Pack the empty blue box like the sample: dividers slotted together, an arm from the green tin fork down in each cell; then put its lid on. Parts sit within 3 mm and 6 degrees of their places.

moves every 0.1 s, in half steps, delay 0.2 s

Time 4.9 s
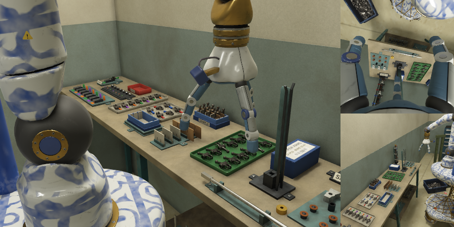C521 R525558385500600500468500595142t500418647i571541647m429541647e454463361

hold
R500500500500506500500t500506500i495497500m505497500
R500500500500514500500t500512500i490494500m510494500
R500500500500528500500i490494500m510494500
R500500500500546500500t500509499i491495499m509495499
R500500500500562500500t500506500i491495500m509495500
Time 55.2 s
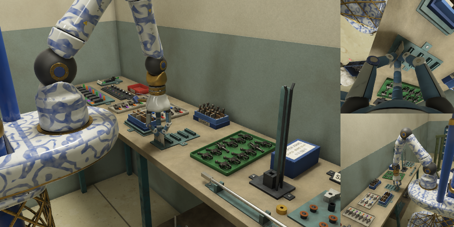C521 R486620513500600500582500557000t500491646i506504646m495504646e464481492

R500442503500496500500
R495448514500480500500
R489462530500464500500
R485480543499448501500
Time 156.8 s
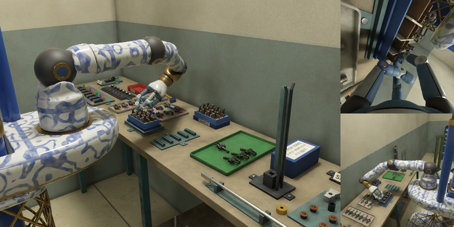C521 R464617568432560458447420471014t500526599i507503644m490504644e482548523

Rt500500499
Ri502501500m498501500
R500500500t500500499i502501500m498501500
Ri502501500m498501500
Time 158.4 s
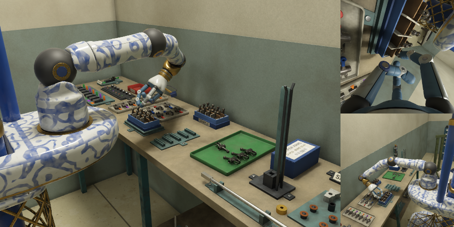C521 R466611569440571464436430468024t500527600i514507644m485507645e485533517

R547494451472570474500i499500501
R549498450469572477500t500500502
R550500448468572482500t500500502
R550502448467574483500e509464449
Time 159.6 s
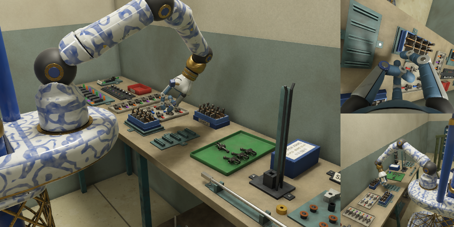C521 R496609540446584502477483596023t500528602i513508647m486507647e490507487

R547502448471576506500
R547502448472578507500
R549502450472578510500
R549502450472576513500
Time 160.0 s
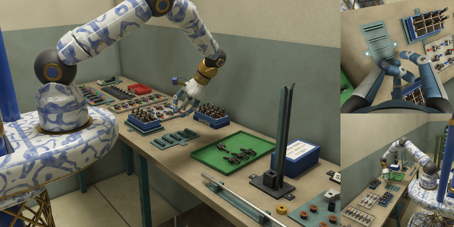C521 R507609530448584514532505595023t500528602i513508647m486507647e490505481

R549502450474576514500
R549502450474576517500
R549504450475576521500
R549504450477576522500
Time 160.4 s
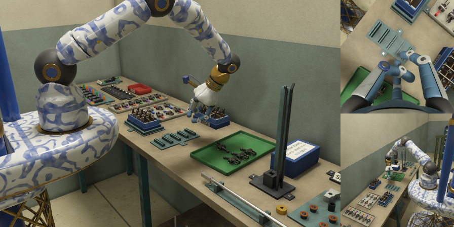C521 R518610520452584526576526559023t500528602i513508647m486507647e492506476

R549504450477576522500
R547502448477574525500
R547504448479574529500
R549504450480574531500
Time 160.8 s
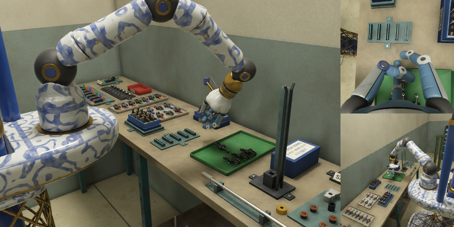C521 R529610509455581538589546505023t500528602i513508647m486507647e494510471

R547506451479572532500
R546508453482568532500
R538524461486556525500
R526538472489540517500
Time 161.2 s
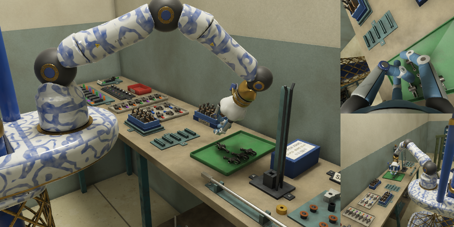C521 R539611499460578548565561455023t500528602i513508647m487507647e498517466

R512540487493522510500
R504534496
hold
R500506500
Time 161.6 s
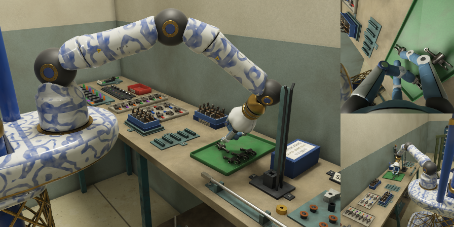C521 R544618494463577553543564437023t500528602i513508647m487507647e500525464

hold
hold
hold
hold
R499512499
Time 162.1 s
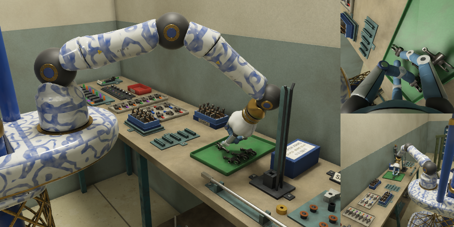C521 R544620494464577553543564437023t500528602i513508647m487507647e500525464

R500524497
R500532497
R500530500500498500500
R499526501
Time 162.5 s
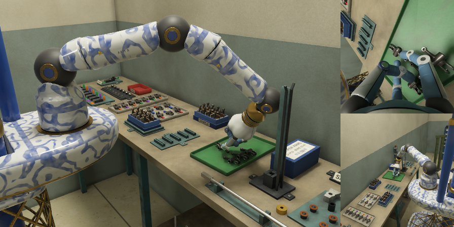C521 R544624494463577553543564437023t500528602i513508647m487507647e501528464

R499520501
R500510500
R499508501i501503501m500503501
Ri501506502m500506501
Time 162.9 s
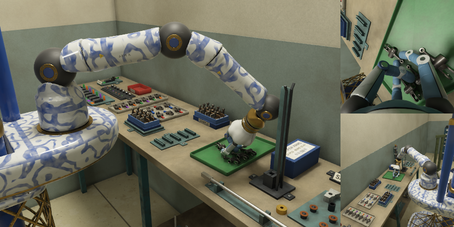C521 R544628494463577552544564437021t500528602i513505646m487505646e502532464

Ri502509503m499510502
Ri491501499m510501498
Ri484494491m517495491
Rt500500498m515494491
Ri489498493m510497493
Ri489501494m510500495
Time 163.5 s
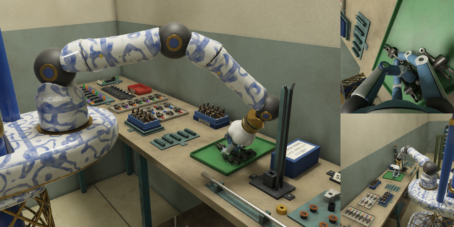C521 R544628494463577552544564437014t500528602i508503644m492503644e502532464

hold
hold
hold
hold
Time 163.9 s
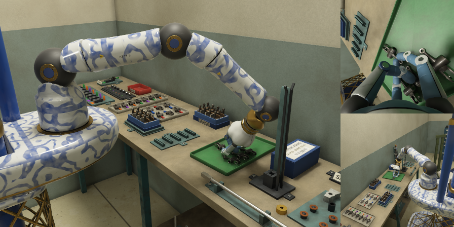C521 R544629494463577552544564437014t500528600i508503643m492503643e502532464

hold
hold
R500482500
R500462500
R496442502503494497500
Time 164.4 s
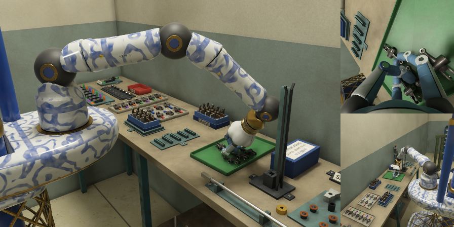C521 R544627494463577552544564437014t500528601i508503643m492504643e502531464

R490432508505484494500
R480440519511462485500
R469458531514442475500
R463474537518430471500
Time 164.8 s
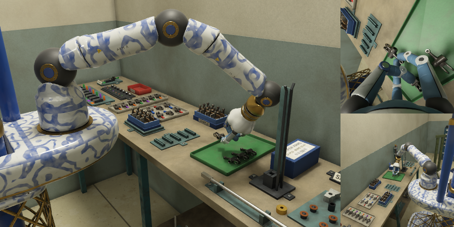C521 R542615496461577550556563446015t500528600i508504643m492504643e499521465

R461482537521426471500
R461488537521424474500
R459490539522424476500
R459490539523424478500
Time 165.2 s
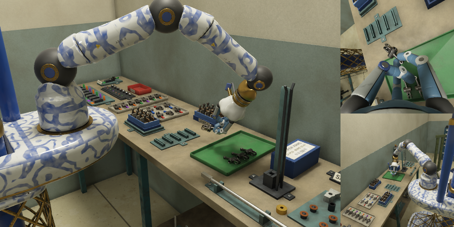C521 R533611503454580539585552493015t500528600i508504643m492504643e496514470

R461488537526424480500
R461488537526422483500
R461490537528422485500
R459488539528424487500
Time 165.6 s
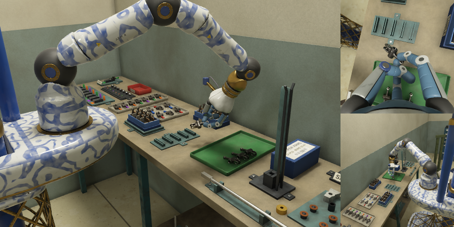C521 R524609511448582526580535549015t500528600i508504643m492504643e494510474

R459488539529424492500
R461490537529424494500
R461490537531424496500
R459490539531424499500
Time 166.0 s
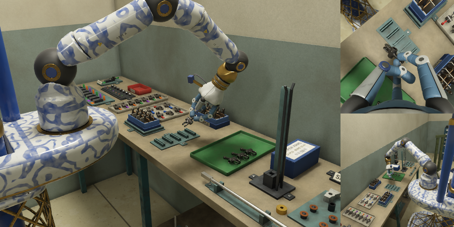C521 R516607518444582512541515590015t500528600i508504643m492504643e493509478

R459490539533424503500
R461490540534424504500
R461490537534426507500
R461490537534426510500
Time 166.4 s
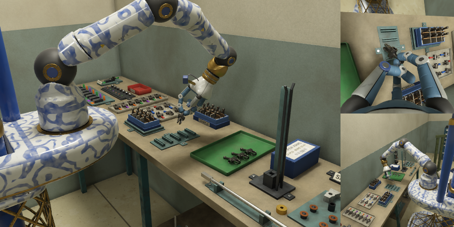C521 R507605526440580499486491599014t500528601i508504643m492504643e493510483

R459490539535426513500
R459490539535428515500
R458490537536428517500
R461490537536428520500
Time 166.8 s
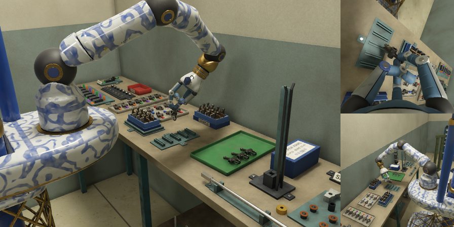C521 R498603534438577485440466572015t500528600i508504643m492504643e493513488

R461490537536430522500
R459490539537432528500
R458490537537432528500
R461490537535434530500
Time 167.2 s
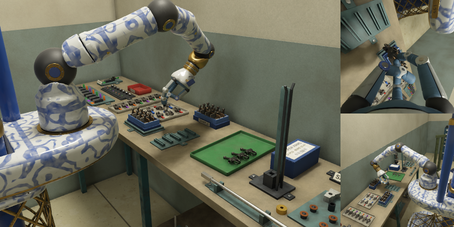C521 R489600541436572472423441522014t500528600i508504643m492504643e493519495

R461492537534436531500
R466504531528446531500
R474516522521460527500
R486526512509478519500
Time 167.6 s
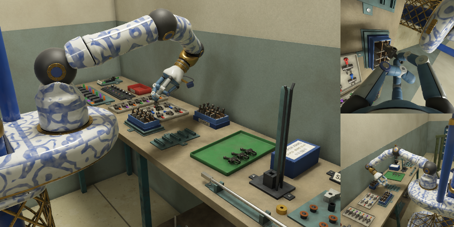C521 R481599548437566459439425473015t500528600i508504643m492504643e492527504

R496528504499492513500
R499520501
hold
hold
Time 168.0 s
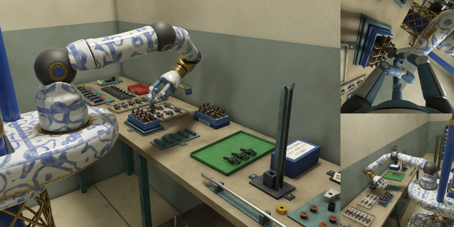C521 R479604550434560455451420465015t500528600i508504643m492504643e491536509

hold
hold
hold
hold
R501512501t500498501i493500497m506499497
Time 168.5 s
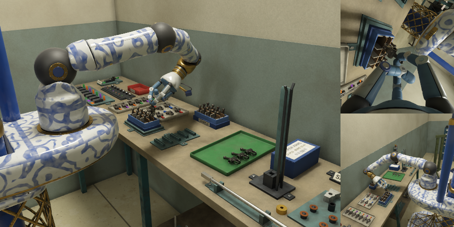C521 R479604550434561455450420465014t500528601i508504643m492504643e491536509

R504524501501502501500t500499501
R503530500t500499500
R503526500t500500499
R503520500
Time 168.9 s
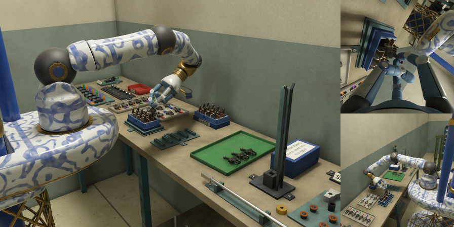C521 R480609550434560456451420465014t500527601i508504643m491504644e491539509

R500514500t500500498i496500498m504500498
R499510504
R497510506
R497510506
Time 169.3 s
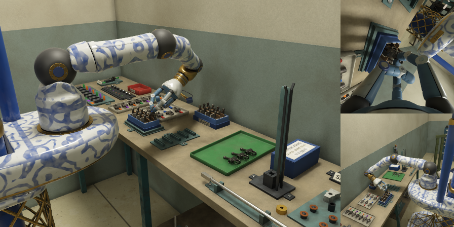C521 R480612550434560456451420465015t500527599i509504643m491504644e491541510

R499510501501500499500
R500510500
R501512499
R504512501
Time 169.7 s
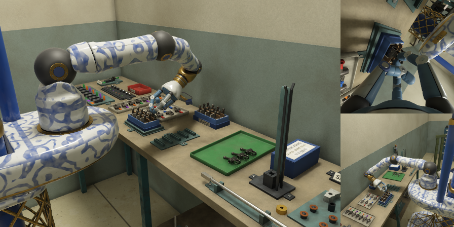C521 R480614551434561456450421465015t500527599i509504643m491504644e491543511

R507510501
R507510501
R506510503
hold
